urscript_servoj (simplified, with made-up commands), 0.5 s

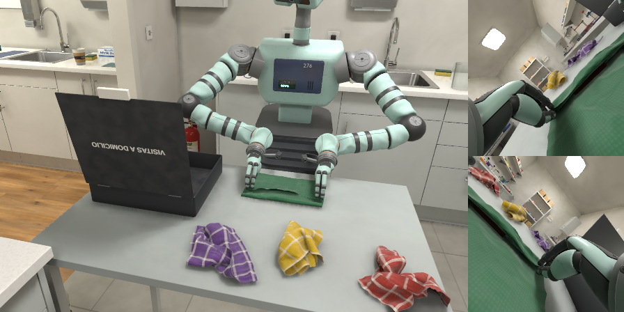R joints 60 43 -86 114 17 -105 138, 510 -107 19, 57 -4 -82, 82 -5 57, 1, tips 12 34 104, 18 47 105, 3 49 105. L joints 49 44 -73 113 4 -86 119, 523 106 19, 57 -4 -82, -82 5 -57, 1, tips 13 -32 104, 18 -47 105, 3 -45 104. Torso joints 250. Base. Camera 1502 36 598, -88 -18 -43, -20 98 1
right: servoj([1.0434, 0.7496, -1.4993, 1.9878, 0.2943, -1.8369, 2.4075])
right: rq_move(252)
right: set_thumb([0.012, 0.034, 0.104])
right: set_index([0.018, 0.047, 0.105])
right: set_middle([0.003, 0.049, 0.105])
left: servoj([0.8542, 0.7767, -1.2660, 1.9697, 0.0684, -1.4988, 2.0694])
left: rq_move(252)
left: set_thumb([0.013, -0.032, 0.104])
left: set_index([0.018, -0.047, 0.105])
left: set_middle([0.003, -0.045, 0.104])
set_torso([0.250])
set_base([0.000, 0.000, 0.0000])

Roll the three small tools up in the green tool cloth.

right: servoj([1.0443, 0.7501, -1.4992, 1.9862, 0.2946, -1.8343, 2.4068])
right: rq_move(166)
right: set_thumb([0.013, 0.016, 0.105])
right: set_index([0.018, 0.057, 0.106])
right: set_middle([0.004, 0.058, 0.105])
left: servoj([0.8548, 0.7777, -1.2656, 1.9674, 0.0692, -1.4961, 2.0686])
left: rq_move(168)
left: set_thumb([0.013, -0.017, 0.105])
left: set_index([0.018, -0.057, 0.105])
left: set_middle([0.003, -0.057, 0.105])
